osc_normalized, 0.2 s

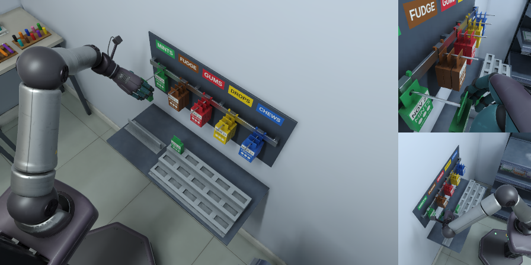R 624 18 324, 51 -14 -85, -25 -97 1, 53, tips 15 13 124, 21 81 125, 4 81 126, -12 76 122, -28 78 109. Base. Camera 6 -471 1144, 52 20 -83, 42 -91 4

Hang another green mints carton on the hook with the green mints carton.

[0.146, -0.038, -0.008, 0.003, 0.011, 0.016, 0.21, 0.000, 0.000, 0.000, 0.000, 0.000, 0.000, 0.000, 0.000, 0.000, 0.000, 0.000, 0.000, 0.000, 0.000, 0.000, 0.000, 0.000, 0.000]
